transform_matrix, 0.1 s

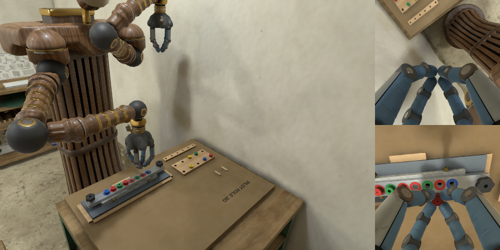R 474 -114 156, 1 1 -100, 88 48 1, 16, tips 0 -19 179, 19 0 179, 0 17 178, -17 0 179. L 289 252 622, 0 0 -100, 0 -100 0, 10, tips 0 14 179, 14 0 178, 0 -15 179, -14 0 178. Base. Camera 1169 -782 867, -49 74 -46, 82 57 4
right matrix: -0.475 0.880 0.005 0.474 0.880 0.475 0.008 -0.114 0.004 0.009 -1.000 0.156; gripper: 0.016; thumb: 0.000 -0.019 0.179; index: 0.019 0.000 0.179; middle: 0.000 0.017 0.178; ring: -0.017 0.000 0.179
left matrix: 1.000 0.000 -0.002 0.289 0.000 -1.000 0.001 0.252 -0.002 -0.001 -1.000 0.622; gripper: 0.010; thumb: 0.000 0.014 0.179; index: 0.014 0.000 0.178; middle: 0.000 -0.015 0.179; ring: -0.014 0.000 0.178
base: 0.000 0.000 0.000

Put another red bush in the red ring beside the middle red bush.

right matrix: -0.525 0.851 0.000 0.465 0.851 0.525 0.000 -0.155 0.000 0.000 -1.000 0.151; gripper: 0.001; thumb: 0.000 -0.008 0.174; index: 0.003 -0.001 0.170; middle: 0.001 0.003 0.171; ring: -0.001 0.000 0.170
left index: 0.015 0.000 0.179; ring: -0.015 0.000 0.179
